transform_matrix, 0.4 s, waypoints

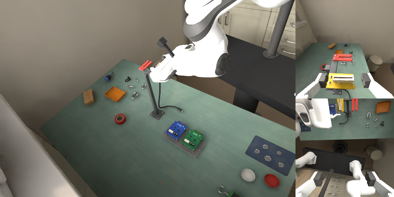R 447 -177 536, 7 10 -99, 16 -98 -9, 80. L 628 -94 339, 23 -92 -31, -97 -24 0, 64. Camera 962 443 837, -27 -62 -74, -78 59 -21
right matrix: 0.984 0.160 0.073 0.447 0.152 -0.983 0.098 -0.177 0.088 -0.086 -0.992 0.536; gripper: 0.080
left matrix: 0.071 -0.971 0.228 0.628 -0.299 -0.239 -0.924 -0.094 0.952 -0.003 -0.307 0.339; gripper: 0.064

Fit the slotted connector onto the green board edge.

right matrix: 0.984 0.160 0.073 0.447 0.152 -0.983 0.098 -0.177 0.087 -0.086 -0.992 0.536
left matrix: 0.006 -0.970 0.241 0.630 -0.004 -0.241 -0.970 -0.106 1.000 0.005 -0.006 0.316
